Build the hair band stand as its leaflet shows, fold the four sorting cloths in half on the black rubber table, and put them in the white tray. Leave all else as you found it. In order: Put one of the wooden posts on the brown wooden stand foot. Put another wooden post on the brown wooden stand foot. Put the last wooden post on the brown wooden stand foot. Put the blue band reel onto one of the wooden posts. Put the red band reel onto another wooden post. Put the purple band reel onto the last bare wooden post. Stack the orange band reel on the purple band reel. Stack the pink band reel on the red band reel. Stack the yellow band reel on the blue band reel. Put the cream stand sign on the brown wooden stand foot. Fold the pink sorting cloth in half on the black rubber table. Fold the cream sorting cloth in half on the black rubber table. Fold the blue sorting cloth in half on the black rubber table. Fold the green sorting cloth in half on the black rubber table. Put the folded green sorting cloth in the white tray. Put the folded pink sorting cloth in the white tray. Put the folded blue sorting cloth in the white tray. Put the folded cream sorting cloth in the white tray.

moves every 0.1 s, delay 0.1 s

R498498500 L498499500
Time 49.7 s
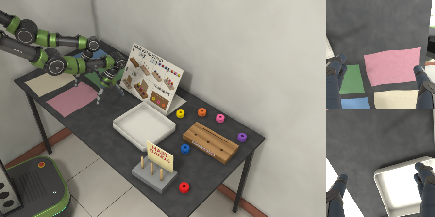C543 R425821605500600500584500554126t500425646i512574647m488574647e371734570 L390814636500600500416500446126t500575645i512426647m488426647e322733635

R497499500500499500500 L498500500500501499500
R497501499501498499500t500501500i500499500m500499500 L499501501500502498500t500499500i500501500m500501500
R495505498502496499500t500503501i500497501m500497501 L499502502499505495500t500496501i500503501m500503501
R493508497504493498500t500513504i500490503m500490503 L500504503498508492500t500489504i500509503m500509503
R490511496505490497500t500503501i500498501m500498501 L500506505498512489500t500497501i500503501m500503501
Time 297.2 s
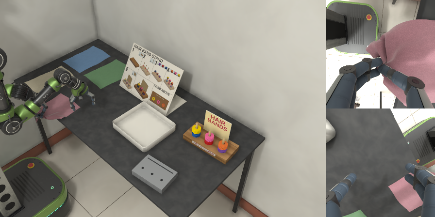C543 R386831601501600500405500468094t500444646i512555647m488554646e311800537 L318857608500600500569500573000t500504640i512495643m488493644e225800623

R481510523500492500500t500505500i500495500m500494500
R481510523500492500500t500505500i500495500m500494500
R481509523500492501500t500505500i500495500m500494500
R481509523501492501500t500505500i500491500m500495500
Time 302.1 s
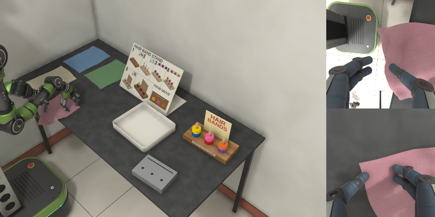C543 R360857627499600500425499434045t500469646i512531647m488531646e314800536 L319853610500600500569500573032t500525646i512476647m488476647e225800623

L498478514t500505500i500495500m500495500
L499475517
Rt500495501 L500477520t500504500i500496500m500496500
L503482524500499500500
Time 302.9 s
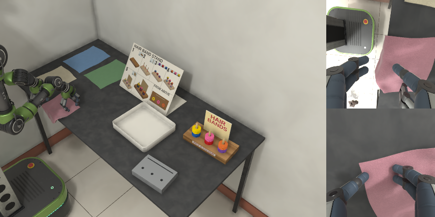C543 R360857627499600500425499434046t500468646i512531647m488531646e313800536 L321843623500600500568500573046t500532646i512469647m488469647e224800621

L517501543
L517501543
L516502540501499500500
L515504536501498500500
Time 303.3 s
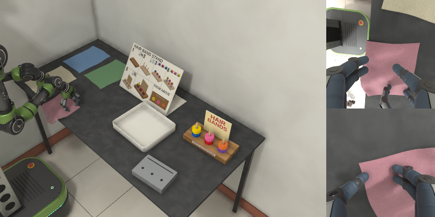C543 R360857627499600500425499434046t500468646i512531647m488531646e313800536 L326843636500600499567501574046t500532646i512469647m488469647e229800619

L514508529
Rt500495501 L512512523
L511516517500499500500
L509518513499499500500
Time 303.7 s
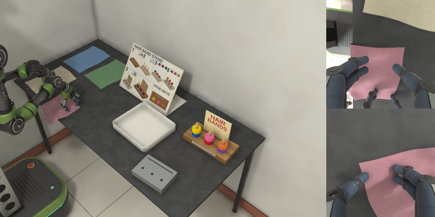C543 R360857627499600500425499434046t500468646i512531647m488531646e313800536 L331846646499600500566501575046t500532646i512469647m488469647e235801619

L508517510499499500500
L507516508
L505515506500499500500
Rt500494501 L504514504
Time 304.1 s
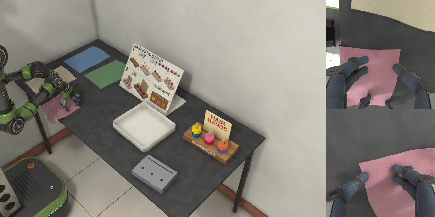C543 R360857627499600500425499434046t500468646i512531647m488531646e313800536 L333851649499600499565502576046t500532646i512469647m488469647e238801619

L502513502
L501512501500500500500
L500512501
L500510500
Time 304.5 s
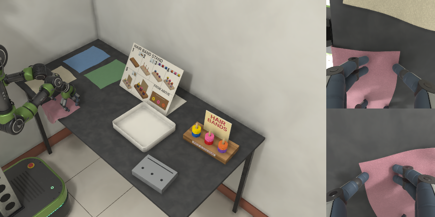C543 R360857627499600500425499434046t500468646i512531647m488531646e313800536 L334856650499600499565502576046t500532646i512469647m488469647e239801620

L500508500
L500506500
hold
hold
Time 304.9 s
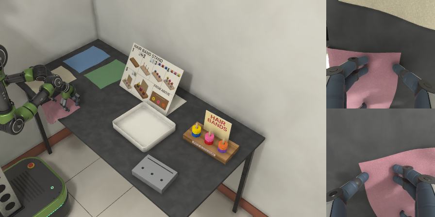C543 R360857626499600500425499434046t500468646i512531647m488531646e313800536 L334857650499600499565501576046t500532646i512468647m488469647e239801620

Li500501500
hold
Lm500501500
hold
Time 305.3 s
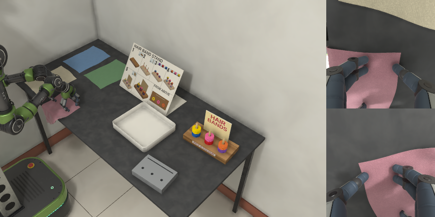C543 R360857626499600500425499434046t500468646i512531647m488531646e313800536 L334857650499600499565501576046t500532646i512468647m488468647e239801620

Lm500501500
Lm500501499
Lt500501500
Rt500498500i500499500 Lt500499500
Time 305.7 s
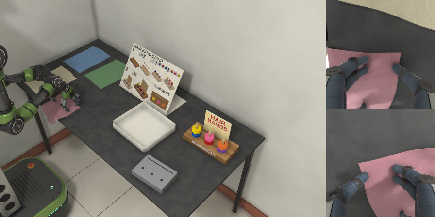C543 R360857626499600500425499434046t500468646i512531647m488531646e313800536 L334857650499600499565501576046t500532646i512468647m488469647e239801620

Rt500509498i500492499m500493499 Lt500491498i500507499m500507499
Rt500519495i500485497m500486497 Lt500482495i500514497m500513497
Rt500524492i500481495m500482495 Lt500476492i500520495m500518496
Rt500523492i500478494m500483495 Lt500479492i500522494m500517495
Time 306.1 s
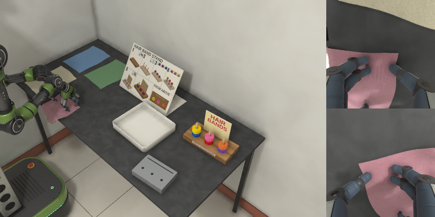C543 R360858626499600499425498434029t500479643i512527646m488522645e314800536 L334858650499600499565502576029t500521643i512470646m488477645e239801620

Rt500489504i500505502m500507503 Lt500490497i500516497m500509498
Lt500518507i500490504m500487504
Ri500514504 Li500485505m500484505
R499500499t500489503i500511502m500510502 Li500484504
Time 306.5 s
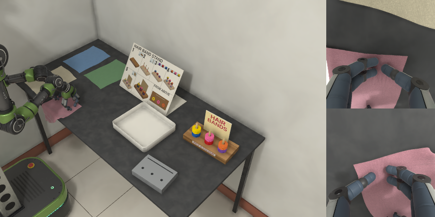C543 R361858627498600499425498434024t500479644i512520645m488520645e314800537 L335858650499600499565502576013t500515642i512485643m488484644e239801620

Rt500490502i500509501m500509501 Lt500513503i500487503m500490502
Rt500490502i500508501m500508501 Lt500511502i500490502m500493501
Rt500490502i500506501m500507501 Lt500511502i500491502m500493501
Rt500490502 Lt500511502m500495501
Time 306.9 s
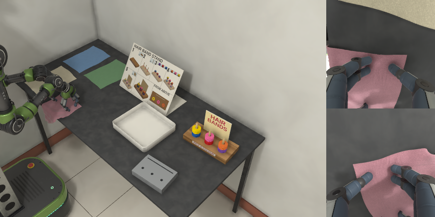C543 R360858627498600499425498434035t500476644i512528646m488528646e314800537 L334858650499600499565501576034t500524644i512474646m488473646e239801620

Rt500489502i500503501 Lt500510502i500492502
R500501500t500489502m500503501 Lt500509502m500498501
Rt500488502i500502501m500502501 Lt500509502m500499501
Lm500500501
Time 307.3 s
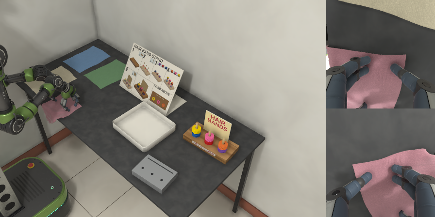C543 R360857627498600499425498434039t500474645i512529647m488530647e314800537 L334857650499600499565501576040t500528645i512472647m488470647e239801620

Rt500489502i500501501m500500501
Ri500500501 Lm500501500
Rm500499500 Lt500507501i500495501m500501500
Ri500499500 Li500496500
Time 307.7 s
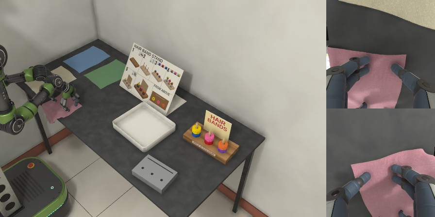C543 R360857626498600499425498434040t500472646i512529647m488529648e314800537 L334857650499600499565501576041t500529646i512471647m488471647e239801620

Lt500506501m500502499
R501500501m500499499 L500502500i500497500
R501498501t500491501i500501500 L500500501
R501496501i500501499 L500498501
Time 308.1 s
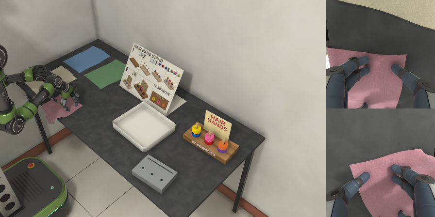C543 R360857627499600499425498434042t500469646i512528647m488528647e314800537 L334857650499600499565501576041t500529646i512469647m488472647e239801620

R502495502t500493500i500502499m500502500 L501497502499500501500t500508501i500497500m500498500
R503496503t500497499m500502500 L502497503i500499500
R504497504499500501500t500503499i500502500m500503500 L502498503498500502500t500506500m500497500
R504499504t500506499 L502499503t500499499i500501500
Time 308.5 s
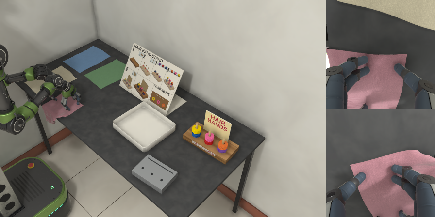C543 R361856627498600499425498434050t500462646i512529646m488529646e314800537 L335857651498600498565502576050t500536647i512468647m488471646e240801620

R503500503499500501500 L502500503498500502500t500496499
R502503502499500501500t500504500i500501500 L502502503t500495499m500499500
R501505501t500502500 L501504501
R500506501 L500506500
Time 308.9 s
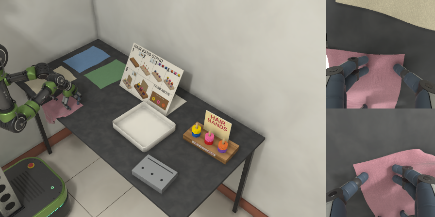C543 R362856628497600497425496434046t500468646i512530647m488530646e315801540 L336857652497600496565505576047t500534646i512468647m488470646e242800620

R500506500 L499508499t500499500
R499507500 L499509499t500499500
hold
R499507499 Lt500500501
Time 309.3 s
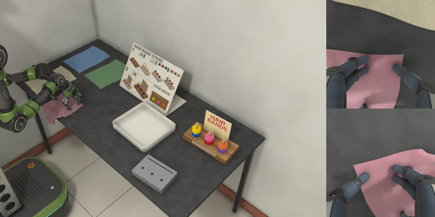C543 R363857629498600498425497434044t500469645i512531647m488530646e315800540 L336857652498600497564504576046t500532645i512468647m488469646e242800621

Rt500498501 L498508498
hold
Lt500501502i500501500
Rt500497501 Li500501499
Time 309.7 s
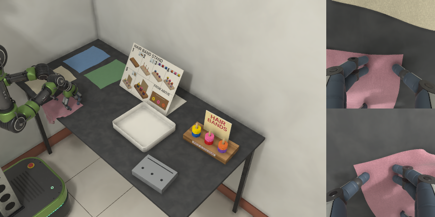C543 R363857629498600499425498434044t500470645i512531647m488530646e315800540 L336857652498600498564503576045t500531645i512468647m488469646e242800620

hold
Rt500501501i500498500m500498500 Lt500498501i500503500m500502500
Rt500508499i500493499m500493499 Lt500489498i500509499m500509499
Rt500515496i500488497m500488497 Lt500481495i500515497m500515497
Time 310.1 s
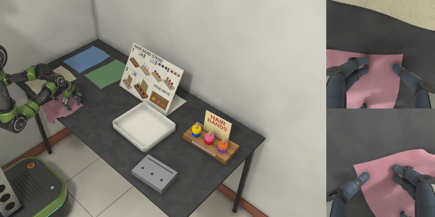C543 R363857629498600499425498434043t500470645i512530647m488530646e315801540 L336857652498600498564502576044t500531645i512470646m488470646e242800620

Rt500517495i500487497m500488497 Lt500497500i500501500m500502500
Rt500518495i500488497m500489497 Lt500500501i500497501
Rt500512498i500494499m500494499 Lt500503502
Rt500504501i500498501m500498501 Lt500501501i500501500m500501500
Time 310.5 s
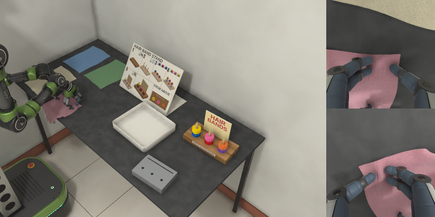C543 R363858629498600498425497434015t500484641i512517643m488517643e315801540 L337858652498600498564503576034t500527644i512475646m488475646e242800621

Rt500499503i500501502 Lt500492499i500508499m500509499
Rt500497503m500502502 Lt500481495i500515496m500516496
Lt500472490i500520493m500521493
Rt500496502 Lt500471488i500519492m500519492
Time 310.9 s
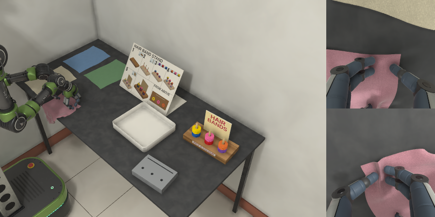C543 R363858629497600498425497434011t500487642i512515644m488515644e315801540 L337858652498600498565503576021t500522643i512484644m488485644e242800620

Rt500493503i500504502m500504502 Lt500508505i500490504m500489504
Rt500490503i500507502m500506502 Lt500520510i500482507m500481507
Rt500489503i500508502m500507502 Lt500520508i500477508m500479507
R500500500500500500500t500488503i500508502m500508502 L500501500500500500500t500518506i500480506m500482505
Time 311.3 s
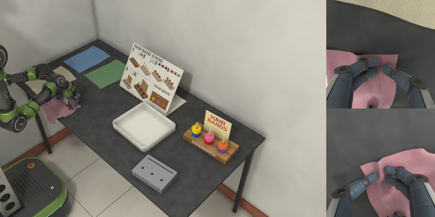C543 R362858629497600498425496434014t500486643i512517645m488517645e315801540 L336858652497600497565505576009t500512642i512486644m488486644e243800621

Rt500487504i500508502m500508502 Lt500518505i500483504m500485503
Rt500487504i500507502m500507502 Lt500517504i500484503m500488502
Rt500488503i500505501m500505501 Lt500517504
Rt500488502 Lt500518504
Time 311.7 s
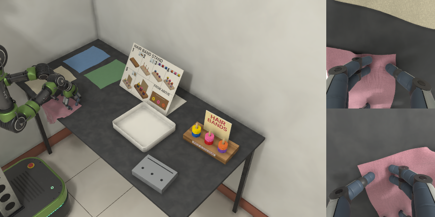C543 R362857629497600498425497434027t500480645i512524647m488524647e315801540 L336857652497600497565504576028t500518644i512475647m488472647e243800621

Rt500488502m500500499 Lt500518503i500492501m500498500
Ri500498499m500498499 Lt500518503i500495501m500503500
Rt500492502i500499500 Lt500519503i500498500m500507499
Rt500504499i500494498m500495499 Li500501500m500507499
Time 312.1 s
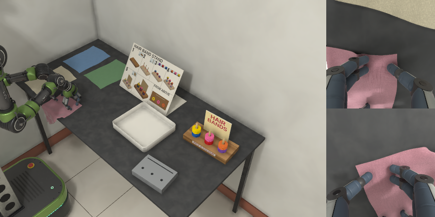C543 R362857629497600498425497434032t500475645i512525647m488524646e315801540 L336857651497600497565504576035t500521645i512469648m488470648e243800620

Rt500512496i500490497m500490497 Lt500518503i500502500
Rt500517494i500487496m500487496 Lt500519503i500503500
Rt500497501i500502501m500502501 Li500504500m500502500
Li500505500
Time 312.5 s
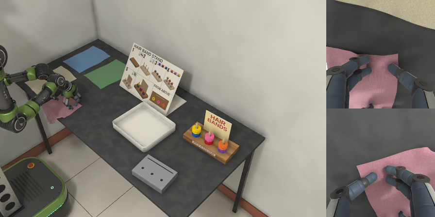C543 R362858629497600498425496434010t500487641i512515644m488514644e315801540 L336857651497600497565504576032t500522645i512471648m488476647e242800620

Rt500489504 Lt500519503i500505499
Rt500491503i500505501m500504501 Li500505499
Rt500492503 Li500505499
Rt500492502 Li500502500
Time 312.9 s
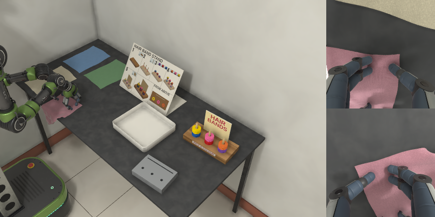C543 R362857629497600498425497434025t500480644i512522646m488522646e315801540 L336857651497600497565504576031t500524645i512476647m488477647e242800620

Rt500491502 Lt500518504i500501500
Rt500491502
Rt500491502
Rt500491502
